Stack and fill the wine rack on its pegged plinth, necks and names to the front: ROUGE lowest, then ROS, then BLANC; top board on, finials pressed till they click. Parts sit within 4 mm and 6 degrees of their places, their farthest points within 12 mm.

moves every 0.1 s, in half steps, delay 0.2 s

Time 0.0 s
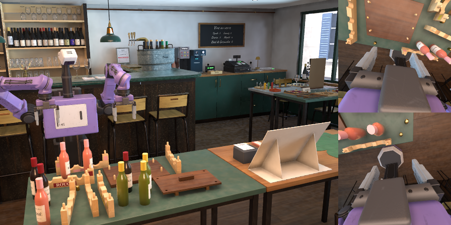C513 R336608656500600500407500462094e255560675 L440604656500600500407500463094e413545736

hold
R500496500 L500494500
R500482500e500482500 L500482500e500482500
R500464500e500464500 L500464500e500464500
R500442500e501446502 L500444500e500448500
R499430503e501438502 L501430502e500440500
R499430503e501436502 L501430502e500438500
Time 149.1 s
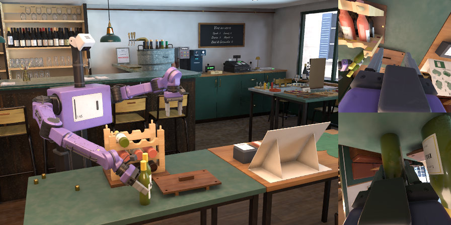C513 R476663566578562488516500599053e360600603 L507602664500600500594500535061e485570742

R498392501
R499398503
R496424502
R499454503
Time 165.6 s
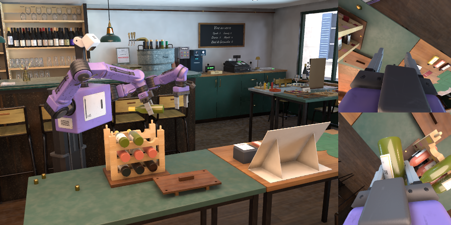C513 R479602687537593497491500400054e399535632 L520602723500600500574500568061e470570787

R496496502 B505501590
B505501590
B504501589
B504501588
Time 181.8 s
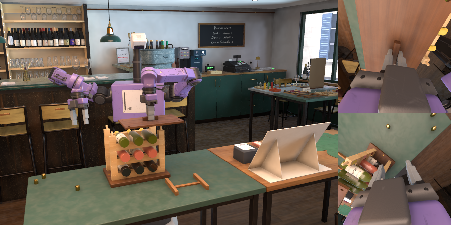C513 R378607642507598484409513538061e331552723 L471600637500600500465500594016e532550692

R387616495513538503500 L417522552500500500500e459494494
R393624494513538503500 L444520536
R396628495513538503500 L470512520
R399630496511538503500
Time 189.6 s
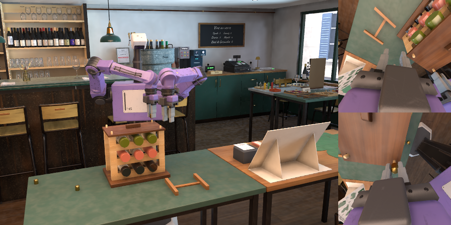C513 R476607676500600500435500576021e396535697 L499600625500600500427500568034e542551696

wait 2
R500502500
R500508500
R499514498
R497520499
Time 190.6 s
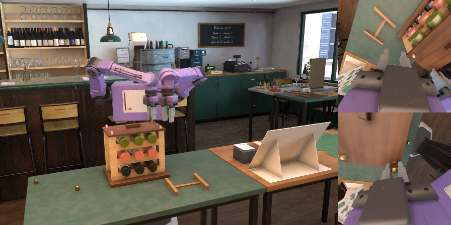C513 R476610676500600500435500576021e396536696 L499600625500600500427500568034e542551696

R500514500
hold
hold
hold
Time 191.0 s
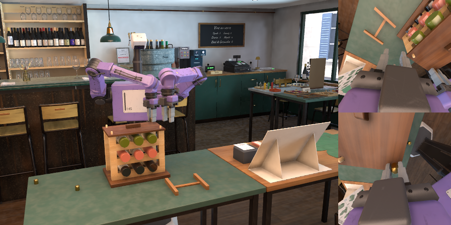C513 R476612676500600500435500576021e396537695 L499600625500600500427500568034e542551696

hold
R500508500
R500512500e506498503
R500518500e507500501
R500524500
R498526501
hold
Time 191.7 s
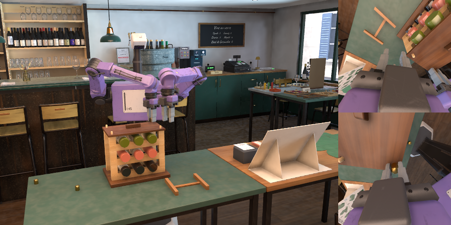C513 R476613676501600500435501576021e396537695 L498600625500600500427500568034e542551696

L501502497
R500520500
R501512502
R501502502
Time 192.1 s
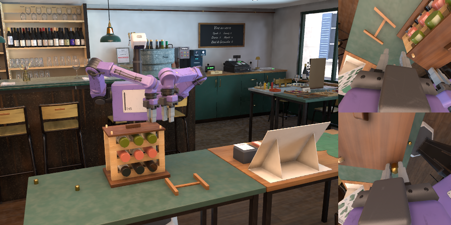C513 R475613676501600500435501576021e396537695 L498600625500600500427500568034e542551696

R501500502
hold
hold
hold
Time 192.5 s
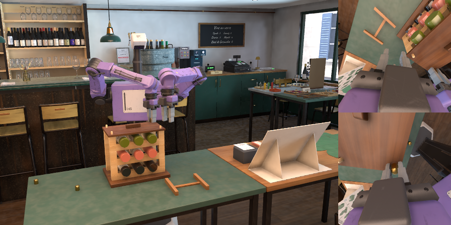C513 R475613676501600500435500576021e396537695 L498600625500600500427500568034e542551696

R501496502
R500494500
R500492500
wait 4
R501492502498500501535
hold
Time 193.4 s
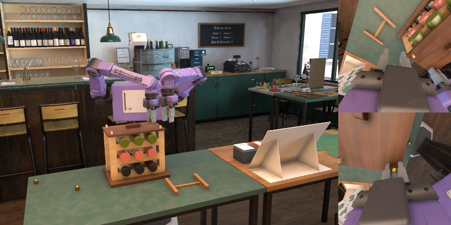C513 R476613676500600500435500576021e396537695 L499600625500600500427500568034e542551696

R499500503
hold
R497498499
R497486499
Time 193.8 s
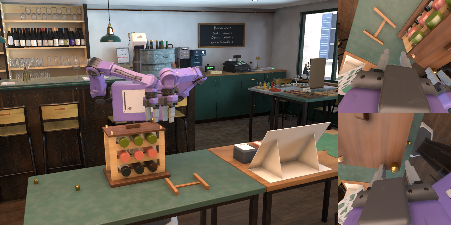C513 R476612676500600500435500576056e397536696 L499600625500600500427500568034e542551696

R490472494
R477456482
R454454463500502500500
R428460440
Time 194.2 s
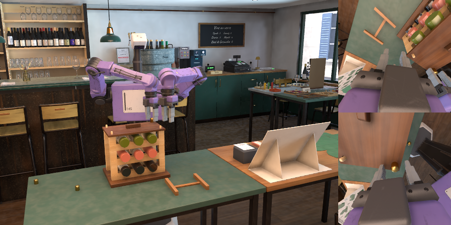C513 R475609675500600500435500576056e395535696 L499600625500600500427500568034e542551696

R403474422500504500500
R388488409500504500500
R378496403501506502500e424508501
R374502401e428510501
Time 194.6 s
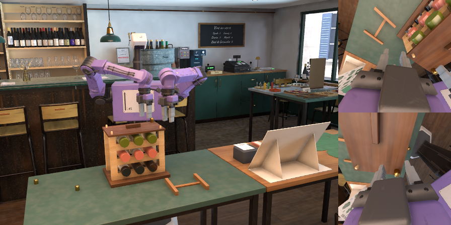C513 R463604665501600500436501577056e386535697 L499600625500600500427500568034e542551696

R373502399501506502500e434512503
R373502399
R372504397500506500500
R372504397
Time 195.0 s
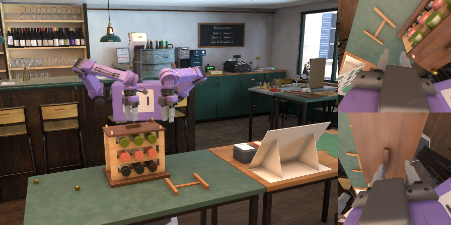C513 R445604650500600500438500578056e375537697 L499600625500600500427500568034e542551696

R372504397498506501500
R372502397
R374508401499504503500
R380518402499504503500
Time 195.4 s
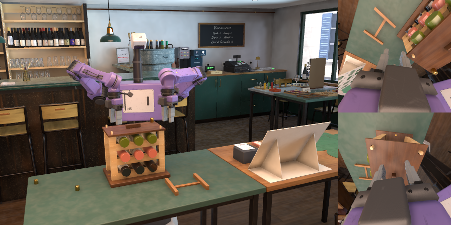C513 R426605635501600500440500580056e368540696 L498600625500600500427500568034e542551696

R389540411500506500500
R400566421
R415594431498506501500
R427616441
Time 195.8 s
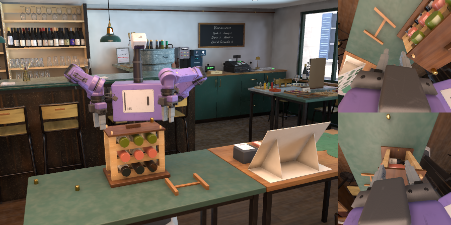C513 R409609621500600500442500581056e365546693 L498600625500600500427500568034e542551696

R434630446498506501500
R438638451
R438642451498504501500e504574464
R439644453498504501500e508580464
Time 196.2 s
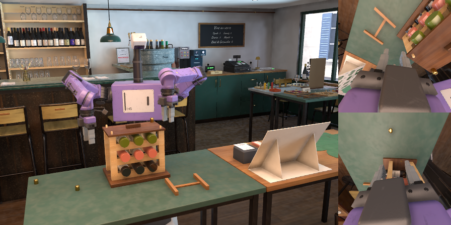C513 R398627613500600500444500583056e364556688 L498600625500600500427500568034e542551696

R442640453498504501500
R447632455498504501500
R455614460498504501500
R464588469
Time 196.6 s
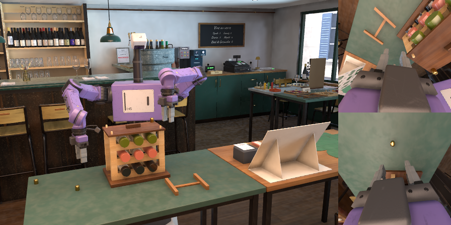C513 R389648606500600500445500584056e365568682 L498600625500600500427500568034e542551696

R476558481
R488532490
hold
hold
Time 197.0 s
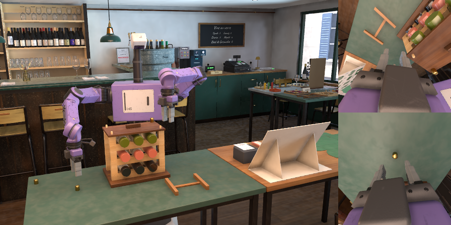C513 R385659602500600500446500584056e368577680 L498600625500600500427500568034e542551696

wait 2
R500510500
R500522500
R501544502500502500500
R501562502
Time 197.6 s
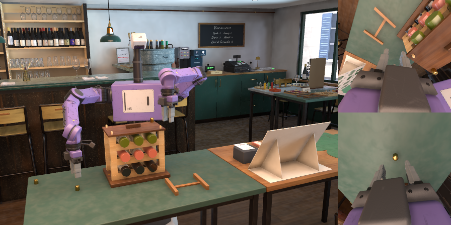C513 R385660602500600500447500584056e368578680 L498600625500600500427500568034e542551696

R499572503
R499576503
R499566503499500498500
R499558503
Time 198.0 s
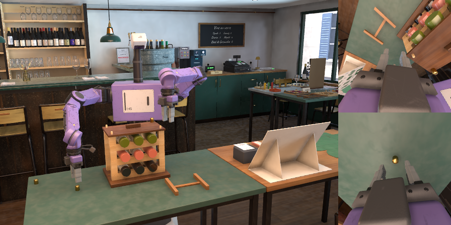C513 R385669602500600500447500585056e369584679 L498600625500600500427500568034e542551696

R499542503
R501532502500500500500
R500518500
hold
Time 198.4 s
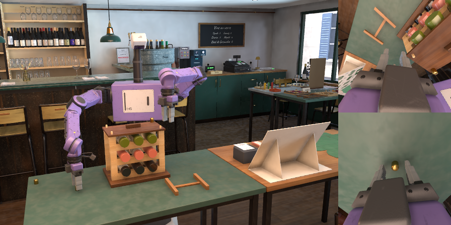C513 R384677602500600500447500585056e371589678 L498600625500600500427500568034e542551696

hold
hold
hold
R500500500500500500460 L500500500500500500522
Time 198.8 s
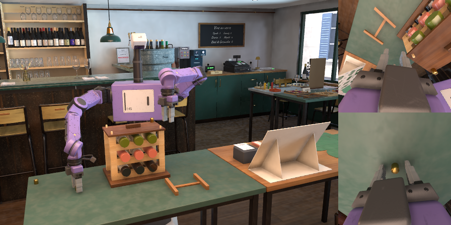C513 R384679602500600500447500585056e371590678 L498600625500600500427500568034e542551696

R500500500500500500460
R500500500500500500464
hold
R500492500 L497498506
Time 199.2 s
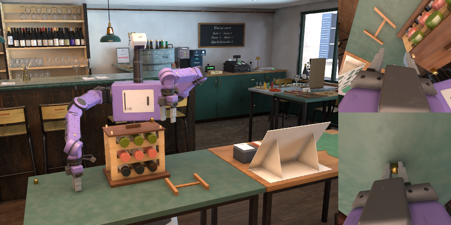C513 R384679602500600500447500585021e371590678 L498600625500600500427500568056e542551696

R500478500 L490498519e513502507
R500452500 L477494543500498500500
R500418500 L463492571
R504386503 L449488601500496500500
R505360506 L437488623500496500500
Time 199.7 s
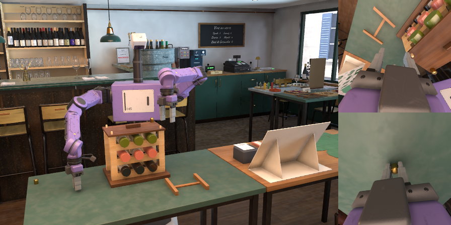C513 R384676602500600500447500585021e370587679 L497600628500600500426500568056e544550698

R514348511500498500500 L429490638500494500500e527462547
R525342514500496500500 L426494644500494500500e520464544
R538342516500492500500 L423496648501494502500e512466541
R549344520502490499500 L423498648503494501500e504464538
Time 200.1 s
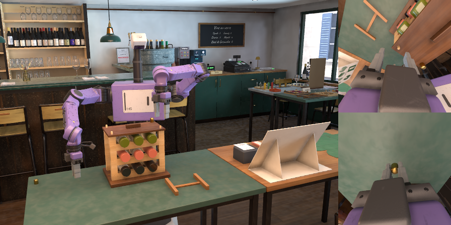C513 R385656603500600499447501585021e366573681 L488598645500600499425501566056e548544705

R559352526503490501500 L424500650503494501500e494462537
R570360531503490501500e523420522 L424500650e485458532
R586376536501490502500e529426521 L426506644502494499500e481460528
R605390542500490500500e535432520 L430518635
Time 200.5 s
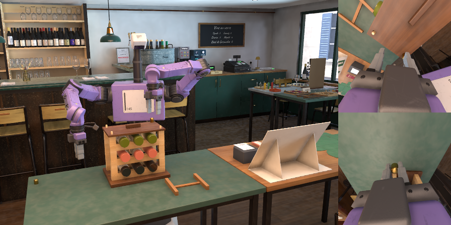C513 R392633606500600500443500582021e366561684 L476598666500600499423500564056e548539710

R620406548500490500500e540440517 L440542614
R629414553502490499500 L454574589501498502500
R626426552502490499500 L469606561501498502500
R614438547502490499500 L482632539e476522458
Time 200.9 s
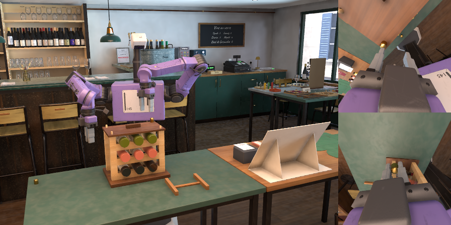C513 R408617612500600499439500579021e372551687 L466601686501600499422501562056e544534712

R594456539 L488650524e471534443
R566474527500494500500 L490658516e465544437
R540488517 L491664514e456548433
L493664513e449554432
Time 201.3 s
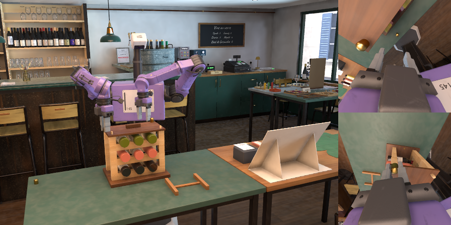C513 R424608619500600500435500576021e378546688 L463620692500600499421501561056e540538705

L493660513e445556434
L495650512e443558437
L496628509e447554449
L497600506e456546459
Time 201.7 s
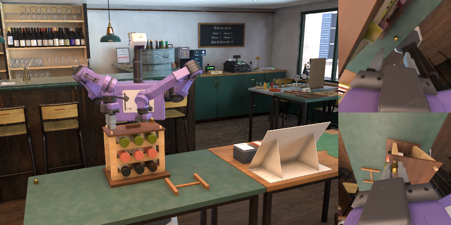C513 R428607620500600500435500576021e379546688 L462644693500600500421500561056e532546695

L497568504
hold
hold
hold
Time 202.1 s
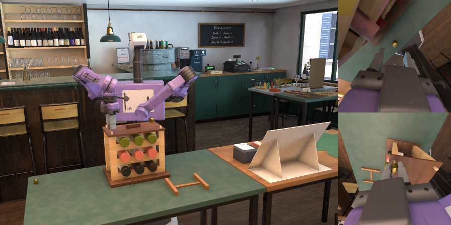C513 R428607620500600500435500576021e379546688 L461659694500600500421500561056e526552690

hold
hold
R500504500
R500508500
R500514500
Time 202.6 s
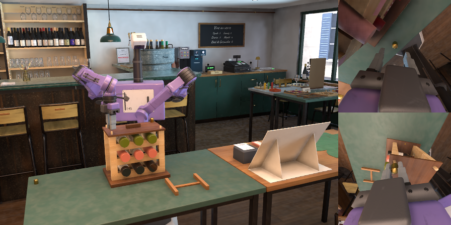C513 R428607620500600500435500576021e379546688 L461660695500600500421500561056e526552690

R500520500
R500524500
R500526500
R500524500
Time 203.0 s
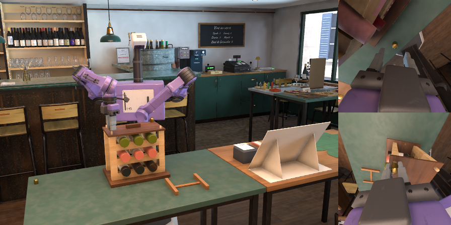C513 R428609620500600500435500576021e379547688 L461660695500600500421500561056e526552690

R500522500
R500514500
hold
hold
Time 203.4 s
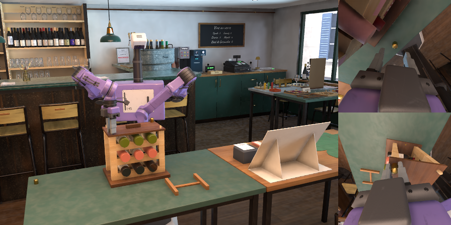C513 R428613620500600500435500576021e378548687 L461660695500600500421500561056e526552690

hold
R500508500
R500512500
R500520500
R500524500
R500526500
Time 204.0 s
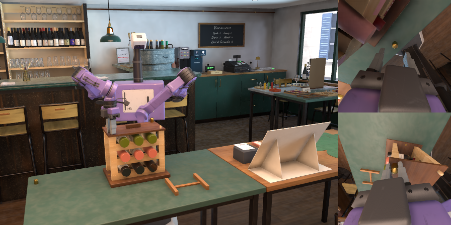C513 R428613620500600499435500576021e378548687 L461660695500600499421500561056e526552690

hold
hold
R500522500
R500514500
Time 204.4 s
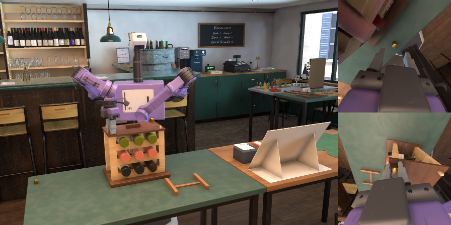C513 R428613620500600499435501576021e378548687 L461660695500600499421500561056e526552690

R500508500
R502506499
L499500498
hold
hold
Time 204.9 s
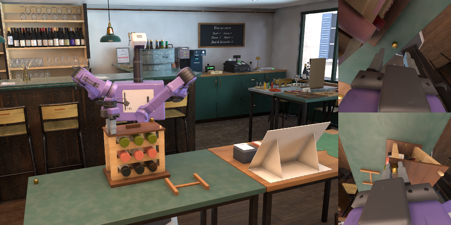C513 R428613620500600499435500576021e378548687 L461660695500600499421500561056e526552690

hold
R500500500
R500494500500500500500
hold
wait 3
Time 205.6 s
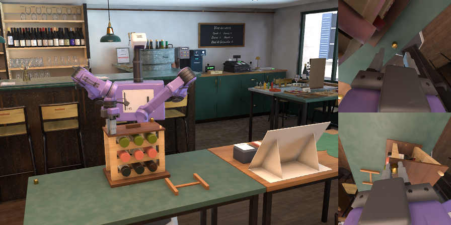C513 R428613620500600499435500576021e378548687 L461660695500600500421500561056e526552690

hold
Le489486506
Le466462517
Le443440529
Le428428539
Le420428546
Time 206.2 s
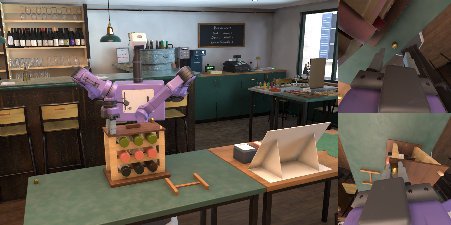C513 R428613620500600499435500576021e378548687 L461660695500600500421500561056e523548692

Le435444540
hold
hold
hold
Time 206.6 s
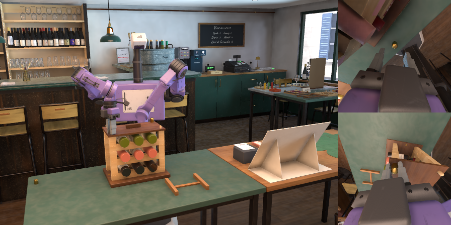C513 R428613620500600499435501576021e378548687 L461660695500600500421500562056e513539697

hold
hold
L499510503
L500522504
L500544504
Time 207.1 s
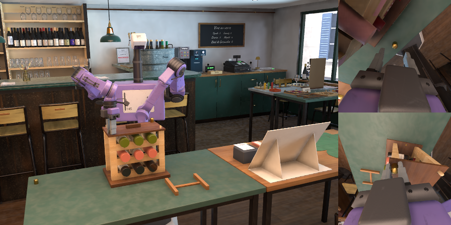C513 R428613620500600499435500576021e378548687 L461660694500600500421500561056e512538698

L500560504502500499500
L500572504
L500572504
L500564504
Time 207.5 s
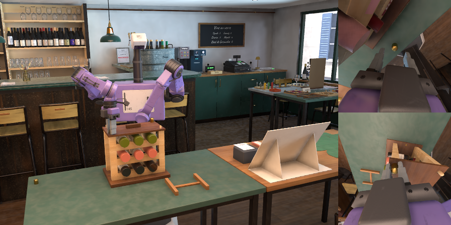C513 R428613620500600499435500576021e378548687 L461668695500600500421500561056e506542696

L502554504
L500540504e468524490
L501530502e478518493
Le488512495
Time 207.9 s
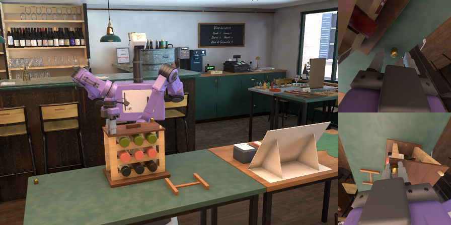C513 R428613620500600499435500576021e378548687 L461677695500600501421500561056e498546693

hold
hold
hold
hold
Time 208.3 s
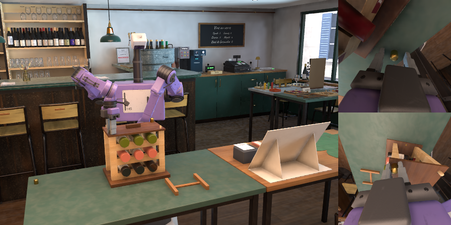C513 R428613620500600499435500576021e378548687 L461679695500600501421500561056e497548693

R499494503500500500535 L501500502500500500460
L501500502500500500460
R499496503 L501500502500500500460
L500500500500500500479
hold
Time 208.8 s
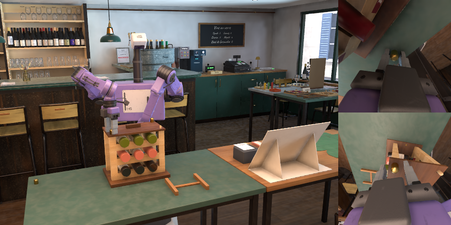C513 R428612620500600499435501576056e378548688 L461679696500600500421500561021e497548693

hold
R500496500 L500492500
R500486500 L498480501
R493476495 L498454501
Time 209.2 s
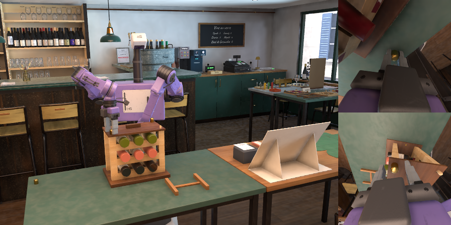C513 R428612620500600499435501576056e378548688 L461679696500600501421500561021e497548693

R478468489500502500500 L500424500
R455478478 L500394500e586444527
R427498468500504500500 L500370500e603438539
R402524458500504500500 L500354500e611438549
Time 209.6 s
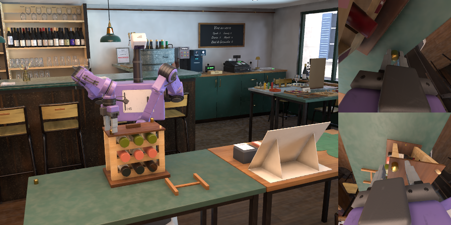C513 R426609619500600499435500576056e378547688 L461672695500600500421500561021e503542695

R385548452500506500500 L500346500e608442557
R372562449500506500500 L500344500e604448561
R368570454500506500500 L501344497502500499500e597456565
R364574460500506500500 L508346489502498499500e589466564
